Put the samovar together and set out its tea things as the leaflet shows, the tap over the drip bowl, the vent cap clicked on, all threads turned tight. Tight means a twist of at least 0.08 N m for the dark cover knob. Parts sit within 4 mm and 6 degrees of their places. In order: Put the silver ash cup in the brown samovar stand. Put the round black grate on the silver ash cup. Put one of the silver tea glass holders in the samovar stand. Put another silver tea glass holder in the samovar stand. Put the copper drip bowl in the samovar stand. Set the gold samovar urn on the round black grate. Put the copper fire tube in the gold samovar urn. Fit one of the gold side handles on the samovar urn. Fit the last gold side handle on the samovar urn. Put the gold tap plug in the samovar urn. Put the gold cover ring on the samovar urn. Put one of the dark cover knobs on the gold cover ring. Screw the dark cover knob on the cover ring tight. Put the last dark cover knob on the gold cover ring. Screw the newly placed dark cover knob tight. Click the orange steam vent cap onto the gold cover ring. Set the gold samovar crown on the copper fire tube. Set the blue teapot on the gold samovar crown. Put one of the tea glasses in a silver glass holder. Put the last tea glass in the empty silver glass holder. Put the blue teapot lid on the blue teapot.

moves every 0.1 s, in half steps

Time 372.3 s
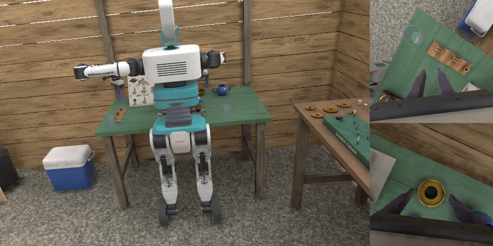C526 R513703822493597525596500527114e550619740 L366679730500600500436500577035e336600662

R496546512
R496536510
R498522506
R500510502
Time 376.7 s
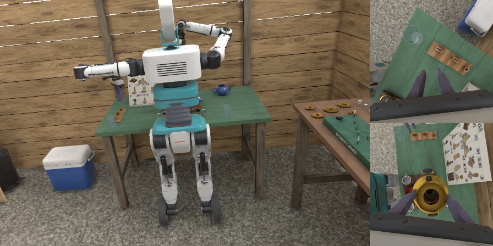C526 R473621749475597507525500597091e561578735 L366679730501600500436500577035e336600662

hold
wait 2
R500500500
R502504500
R502510500
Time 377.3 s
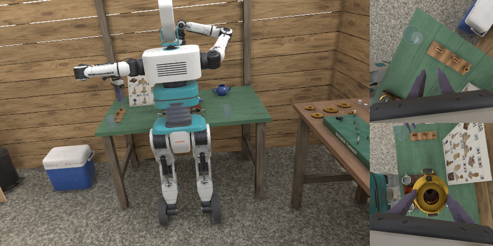C526 R474622749475597507525500597091e561578735 L366679730501600500436500577035e336600662

R500510500
R500510498
R500510498
R500510500
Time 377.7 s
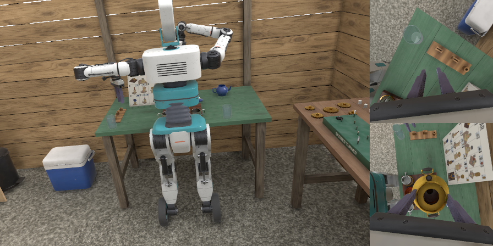C526 R474624749475597507525500597091e562580735 L366679730501600500436500577035e336600662

R500510500
R500508500
R500508500
R500510500
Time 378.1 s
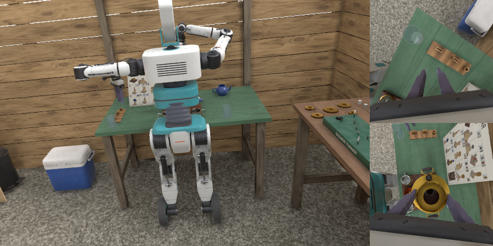C526 R474626749475597507525500597091e562581735 L366679730501600500436500577035e336600662

R500510500
R500506500
hold
hold
R500502500498498498515
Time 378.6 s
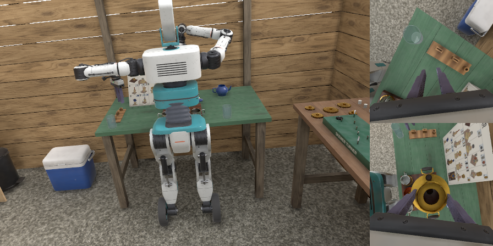C526 R474627749475597507525500597091e562582736 L366679730501600500436500577035e336600662

hold
hold
hold
hold
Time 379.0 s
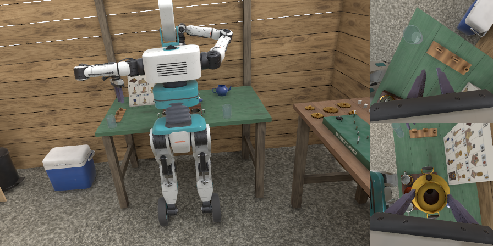C526 R474628749476597506525500597107e562582736 L366679730501600500436500577035e336600662

hold
hold
hold
R504488498
R508474498
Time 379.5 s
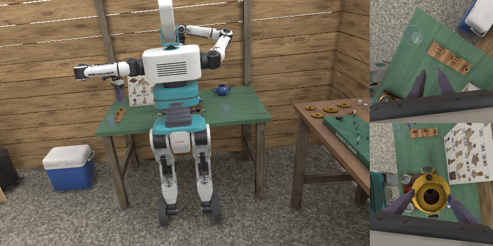C526 R474627749476597506524500597106e562581736 L366679730501600500436500577035e336600662

R510458498
R516450500
R532458508
R550474519500502500504
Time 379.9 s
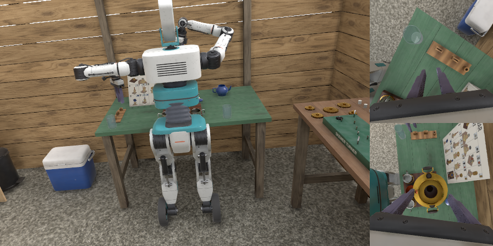C526 R478617749476597506524500597106e564578734 L366679730501600500436500577035e336600662

R574492537e552508475
R595508553500500500512
R601524561
R601540563500500500519
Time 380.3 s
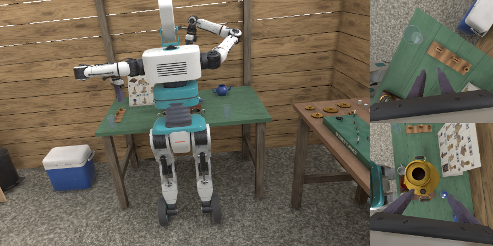C526 R494618758475597506525500597106e577582728 L366679730501600500436500577035e336600661

R597554563
R591564563500504498510
R585570561500514498500
R583576561500522498500
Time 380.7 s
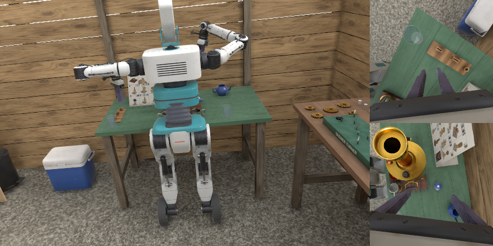C526 R517632774476597506529501596127e586592723 L366679730501600500436500577035e336600661

R581580561500530496500
R577584559502536496500
R575586559502540498500e518524482
R573588557502542500500
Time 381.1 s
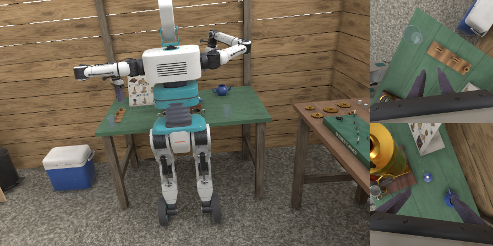C526 R534650787480597512552501585127e590598719 L366679730501600500436500577035e336600661

R573588557502542500500
R573590557502540500500
R571590555502538500500
R569588553504536500500
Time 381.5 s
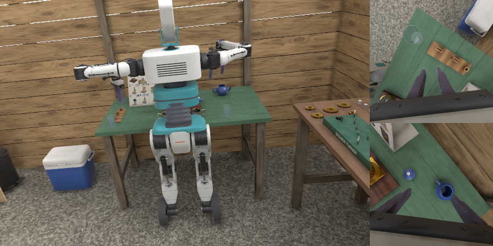C526 R550670799484597517575501566127e590605719 L366679730501600501436500577035e336601661

R563580547504528500500
R552568539504520502500
R536546528502514502500
R520526518502508500500
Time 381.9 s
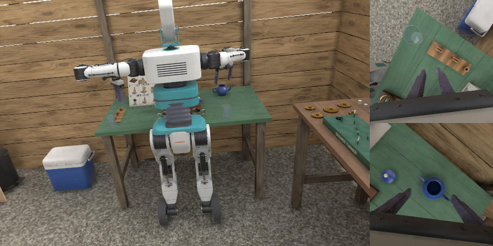C526 R561685808486597521585501552127e588611721 L366679730500600500436500577035e336601661

R508510510
hold
hold
hold
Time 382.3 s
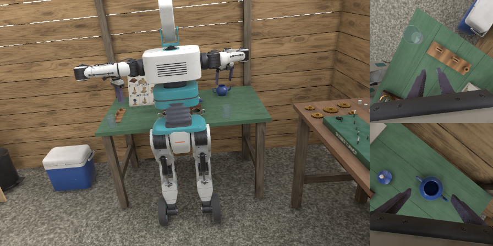C526 R563686809487597522586500551127e587612721 L366679730501600500436500577035e336601661

R498510502
R496522504
R492538508
R492548510
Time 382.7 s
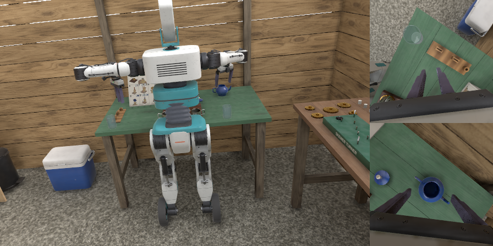C526 R562691810487597522586500551127e586614722 L366679730501600500436500577035e336601661

R492556512
R492556514
R492556514
R492552512
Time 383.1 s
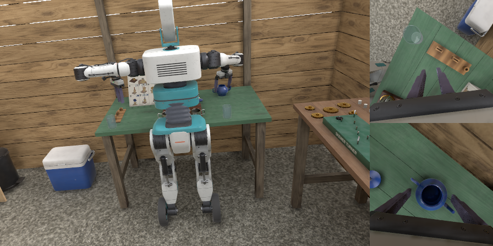C526 R560705813487597522586500551127e580620726 L366679730501600500436500577035e336601661

R494540508
R496526506
R500514504
hold
